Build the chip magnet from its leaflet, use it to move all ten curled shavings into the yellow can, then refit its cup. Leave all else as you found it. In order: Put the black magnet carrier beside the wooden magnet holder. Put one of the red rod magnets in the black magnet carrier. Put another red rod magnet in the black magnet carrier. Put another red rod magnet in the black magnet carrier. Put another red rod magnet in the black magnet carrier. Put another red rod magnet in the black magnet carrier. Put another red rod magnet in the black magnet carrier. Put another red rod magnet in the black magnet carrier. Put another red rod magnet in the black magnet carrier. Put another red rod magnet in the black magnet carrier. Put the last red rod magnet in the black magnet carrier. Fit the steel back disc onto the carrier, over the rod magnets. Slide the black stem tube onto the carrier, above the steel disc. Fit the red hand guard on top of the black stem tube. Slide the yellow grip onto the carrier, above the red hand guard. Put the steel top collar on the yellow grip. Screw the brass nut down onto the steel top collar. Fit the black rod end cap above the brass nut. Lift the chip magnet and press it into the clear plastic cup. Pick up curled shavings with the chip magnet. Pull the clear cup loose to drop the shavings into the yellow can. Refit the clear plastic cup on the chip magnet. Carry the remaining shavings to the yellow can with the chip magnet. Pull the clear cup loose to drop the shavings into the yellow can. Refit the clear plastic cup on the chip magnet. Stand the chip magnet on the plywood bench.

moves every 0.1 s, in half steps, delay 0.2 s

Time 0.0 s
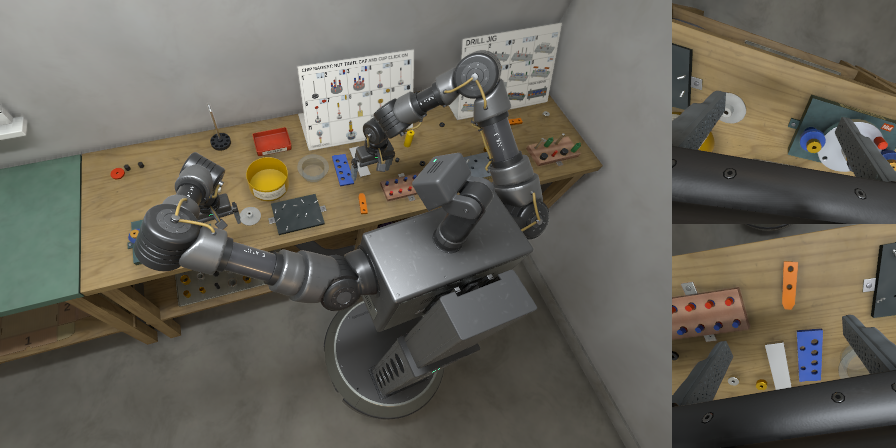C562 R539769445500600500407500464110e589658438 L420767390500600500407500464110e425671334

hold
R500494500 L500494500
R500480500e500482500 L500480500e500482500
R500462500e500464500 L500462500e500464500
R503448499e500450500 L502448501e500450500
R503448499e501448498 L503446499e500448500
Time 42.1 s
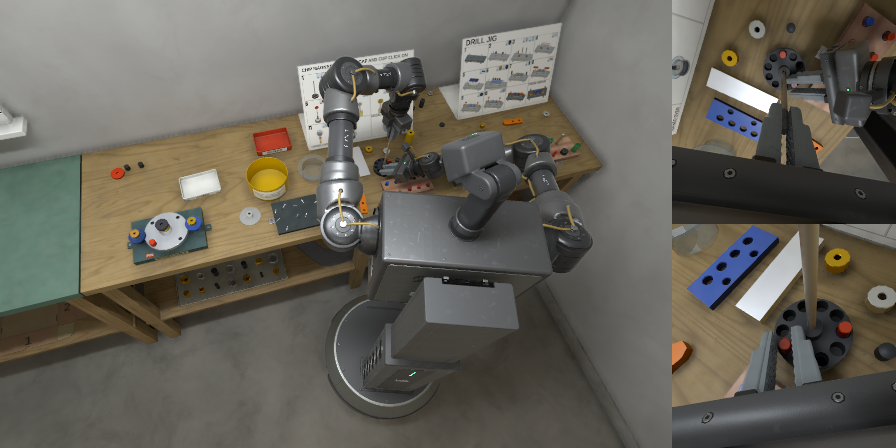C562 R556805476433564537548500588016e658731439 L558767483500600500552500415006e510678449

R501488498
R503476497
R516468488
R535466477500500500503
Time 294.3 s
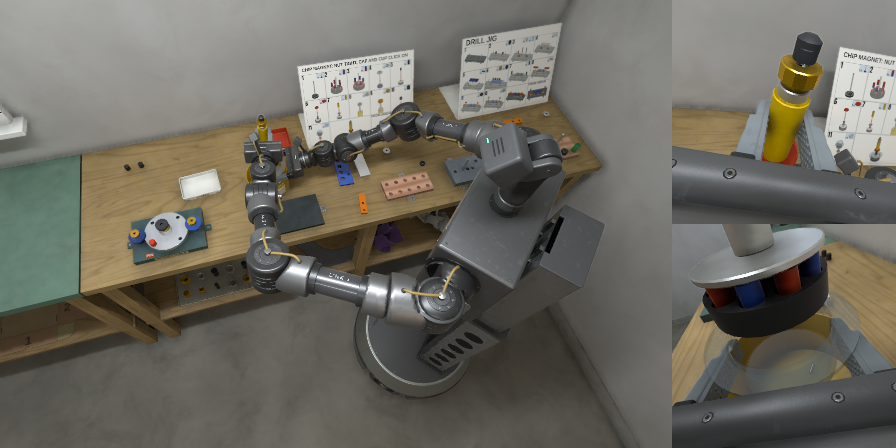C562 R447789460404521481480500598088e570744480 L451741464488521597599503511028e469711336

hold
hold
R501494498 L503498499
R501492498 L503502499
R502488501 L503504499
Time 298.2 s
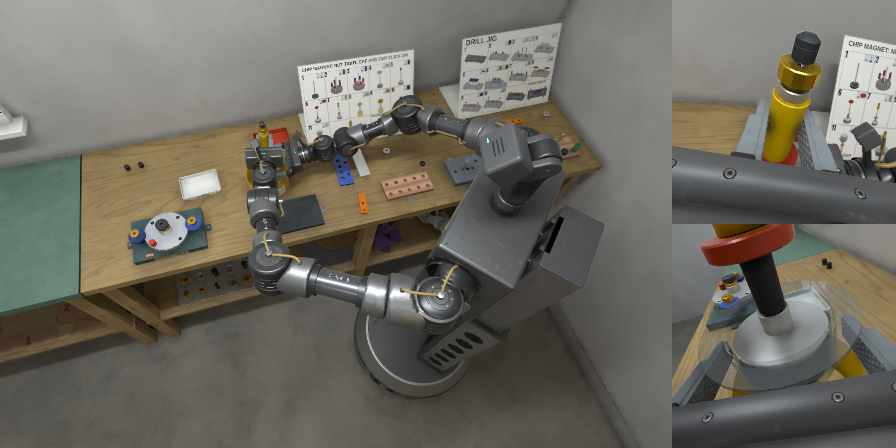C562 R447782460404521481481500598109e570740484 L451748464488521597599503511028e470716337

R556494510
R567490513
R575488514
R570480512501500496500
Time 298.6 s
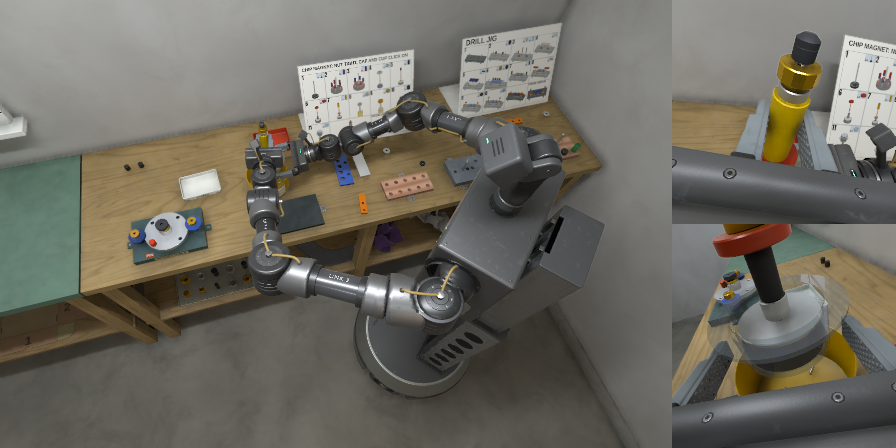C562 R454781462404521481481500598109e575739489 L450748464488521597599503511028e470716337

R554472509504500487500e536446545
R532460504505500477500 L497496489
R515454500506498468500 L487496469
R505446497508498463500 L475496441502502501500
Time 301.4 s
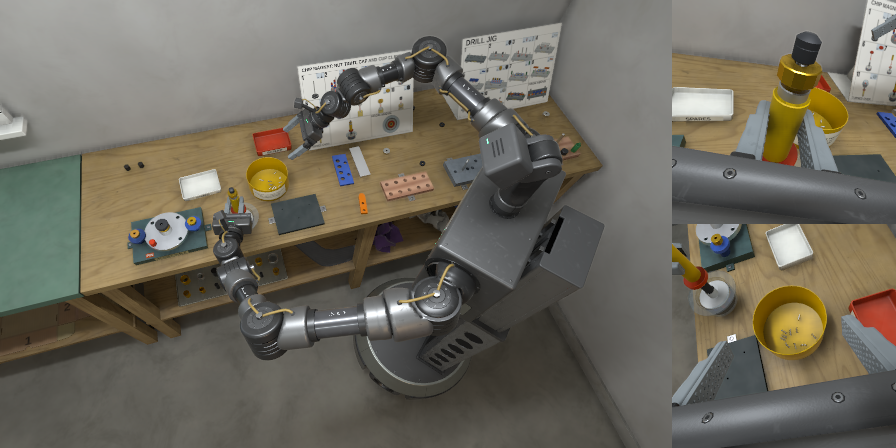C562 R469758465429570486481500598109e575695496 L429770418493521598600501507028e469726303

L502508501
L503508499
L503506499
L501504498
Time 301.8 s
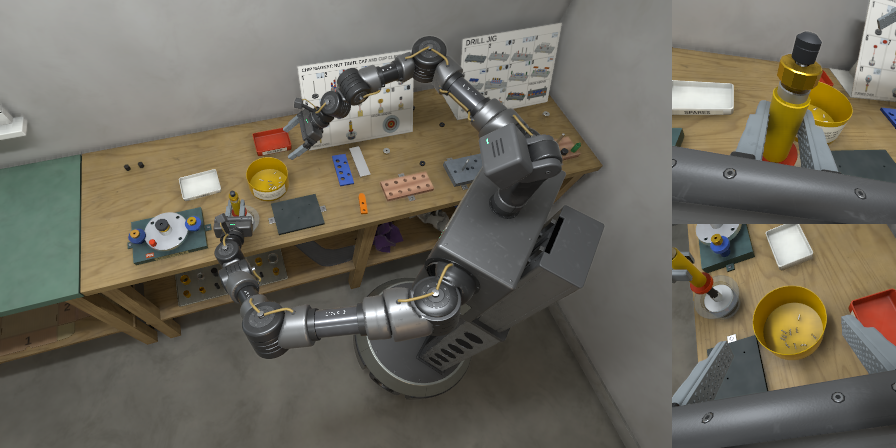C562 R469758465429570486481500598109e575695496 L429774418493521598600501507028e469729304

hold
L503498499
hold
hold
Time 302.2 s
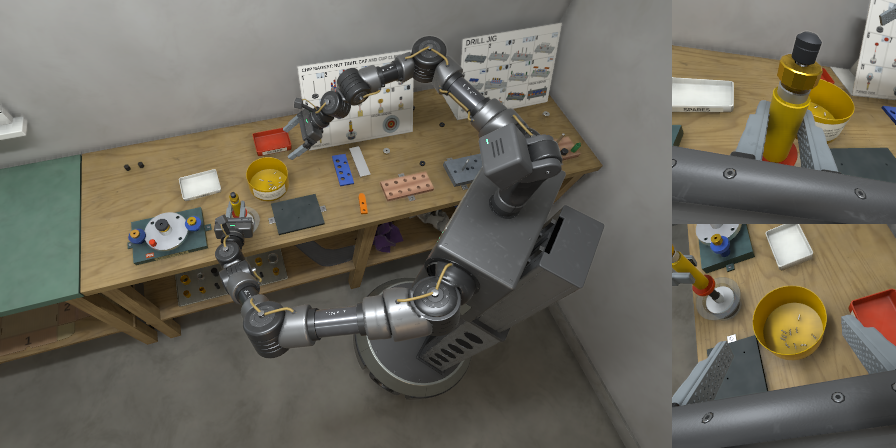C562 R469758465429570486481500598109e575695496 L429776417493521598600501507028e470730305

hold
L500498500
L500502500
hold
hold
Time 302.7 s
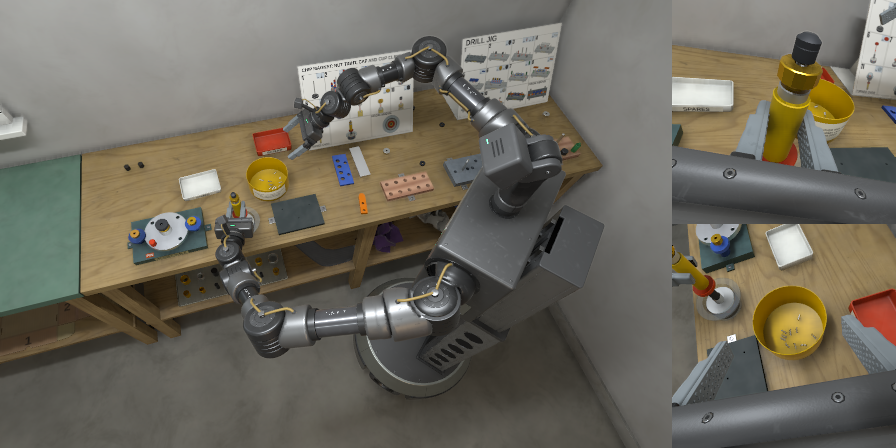C562 R469758465429570486481500598109e575695496 L429776417493521598600501507028e470730305

L503502499500500500517
hold
hold
hold
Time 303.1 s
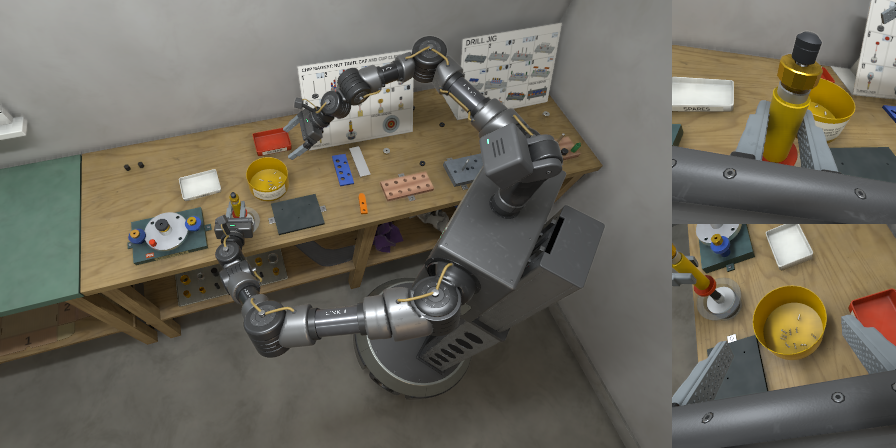C562 R469758465429569487481500598109e575695496 L429776418493521597600501507028e470731305

L501500496502500501510
L502498488
L502492473500500500509
L503484457
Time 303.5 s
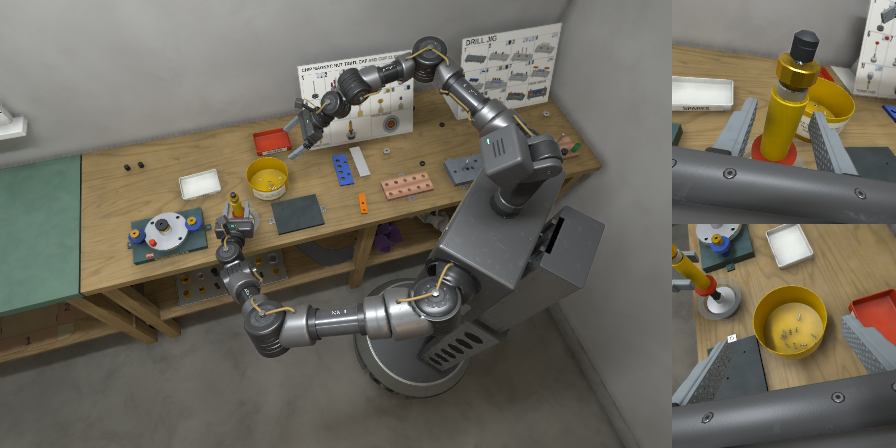C562 R469758465429569486481500598109e575695496 L429777417493521598600501507055e470731305

L506474443500500500511
L506464424
L507454414500500500505
L505456418e509454425
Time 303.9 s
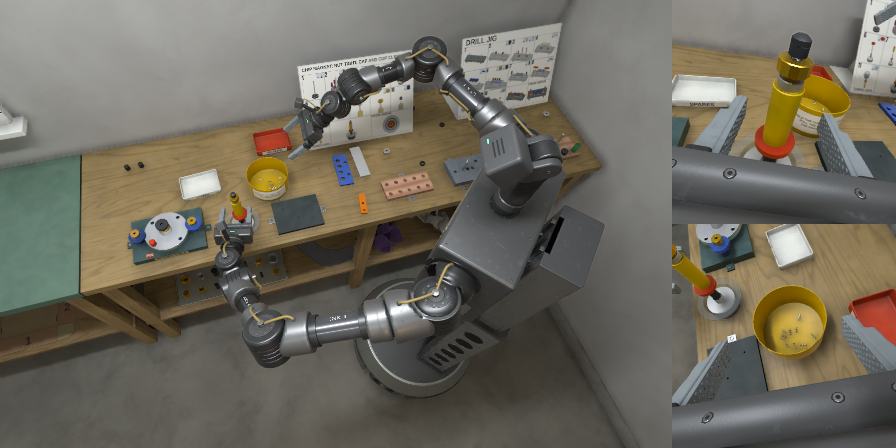C562 R469758465429569486481500598109e575695496 L430774410493521598600501507075e470728298

L506466437e510464442
L503480465
hold
hold
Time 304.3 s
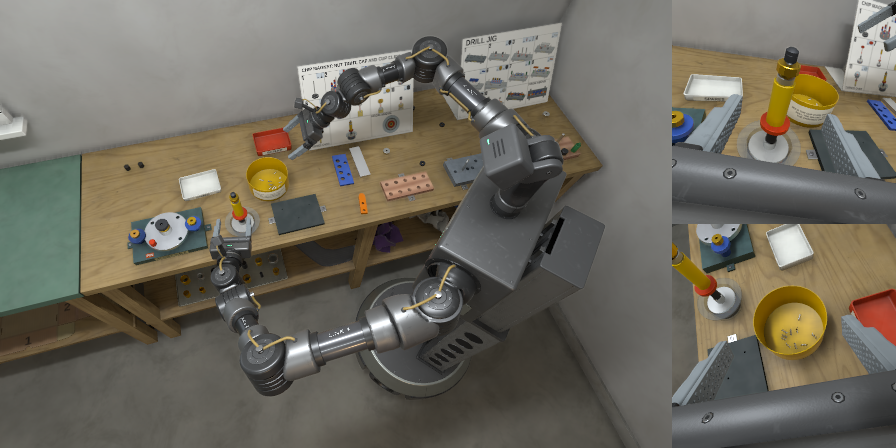C562 R469757464429569487481499598109e575695496 L431766395492521598600501508080e472720283

hold
hold
hold
hold
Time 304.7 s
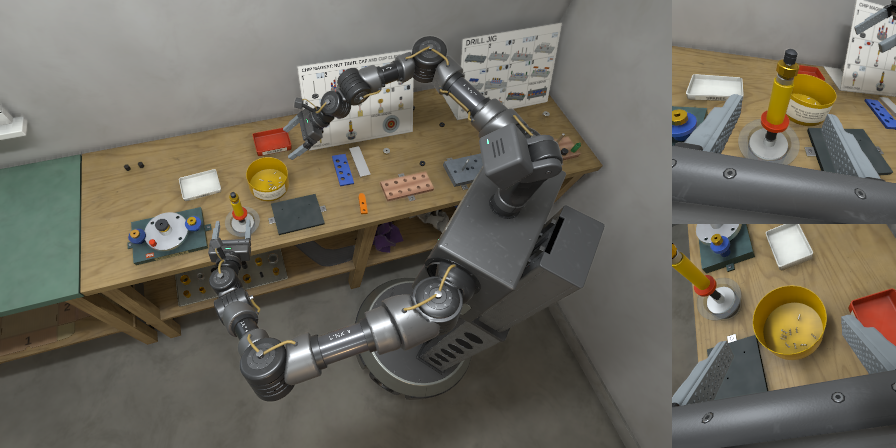C562 R469758465429569486481500598109e575695496 L431765394493521598600501507080e472720281

hold
L499500502
hold
hold
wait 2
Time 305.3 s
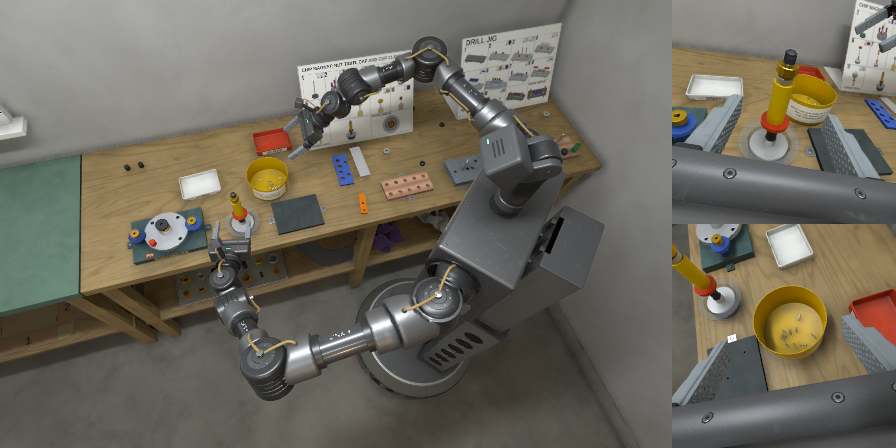C562 R469758465429569487481500598109e575695496 L431765394493521598600501507080e472720282

hold
hold
hold
hold
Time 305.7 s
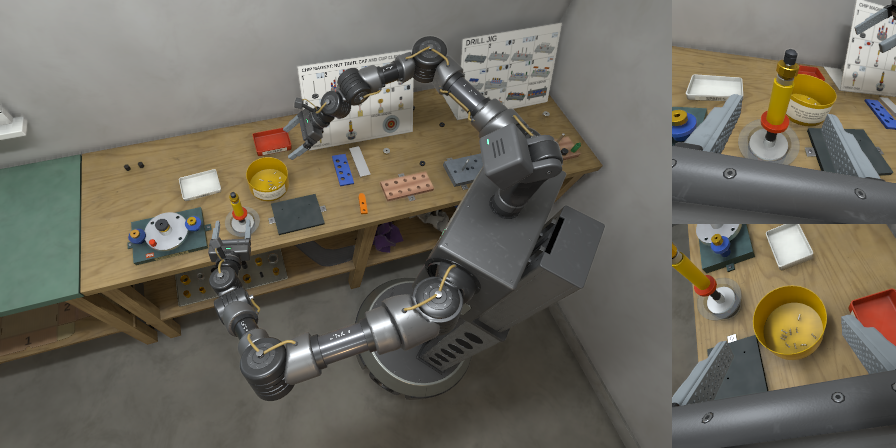C562 R469758465429569487481500598109e575695496 L431766394493521598600501507080e472720282

hold
hold
hold
hold
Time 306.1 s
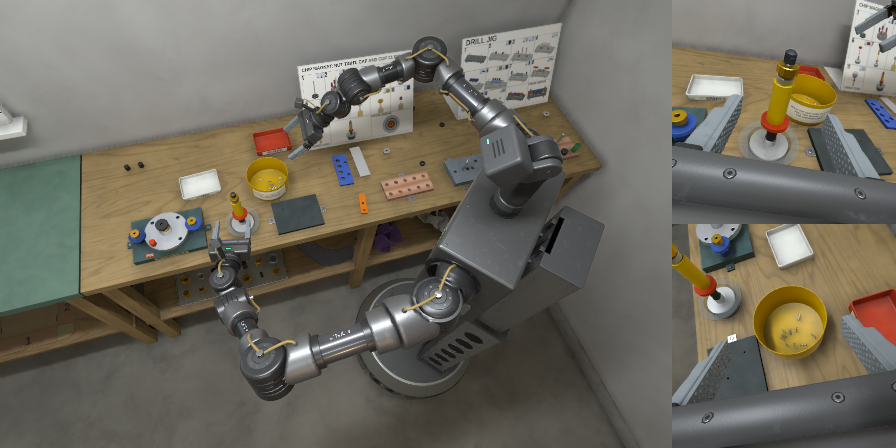C562 R469758465429569486481500598109e575695496 L431766394493521598600501507080e472720282

done
